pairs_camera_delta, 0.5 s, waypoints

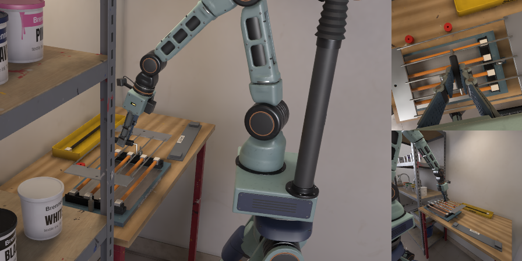R -229 27 1589, -38 81 45, 29 -36 89, 15. Base. Camera 795, 7 -92 -39

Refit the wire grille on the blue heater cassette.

position x=-7 y=+21 z=-54 rotation rx=-0.3 ry=-0.2 rz=+0.0 grip=-15
